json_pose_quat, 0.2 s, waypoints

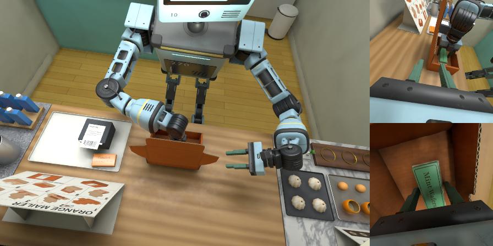R 503 -17 25, -1 -1 -100, -100 -1 1, 63. L 595 199 191, 0 -88 -48, -100 -1 2, 40. Base. Camera 874 2 898, -50 1 -86, -12 99 8
{"right": {"position": [0.503, -0.017, 0.025], "rotation": [0.004, 0.712, -0.702, 0.000], "gripper": 0.063}, "left": {"position": [0.595, 0.199, 0.191], "rotation": [0.365, 0.615, -0.599, 0.359], "gripper": 0.040}, "base": [0.000, 0.000, 0.000]}

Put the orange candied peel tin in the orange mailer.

{"right": {"position": [0.503, -0.017, 0.067]}, "left": {"position": [0.595, 0.199, 0.190]}}
